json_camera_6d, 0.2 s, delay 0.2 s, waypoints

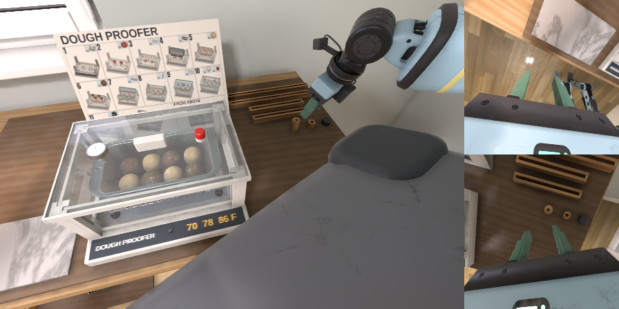R 212 -122 562, -17 43 89, 75 -53 39, 44. L -523 217 202, -3 54 84, 90 -35 26, 45. Base. Head -36 52. Camera 505, 0 -61 -79
{"right": {"position": [0.212, -0.122, 0.562], "rotation": [-0.637, -0.734, 0.234, 0.753, -0.528, 0.394], "gripper": 0.044}, "left": {"position": [-0.523, 0.217, 0.202], "rotation": [-0.434, -0.763, 0.479, 0.900, -0.347, 0.262], "gripper": 0.045}, "base": [0.000, 0.000, 0.000], "head": [-0.622, 0.912]}

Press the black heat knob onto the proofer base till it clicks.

{"right": {"position": [0.301, -0.132, 0.614], "rotation": [-0.554, -0.811, 0.190, 0.808, -0.468, 0.357], "gripper": 0.044}, "left": {"position": [-0.523, 0.217, 0.202], "rotation": [-0.434, -0.763, 0.479, 0.900, -0.347, 0.262], "gripper": 0.045}, "base": [0.000, 0.000, 0.000], "head": [-0.620, 0.912]}
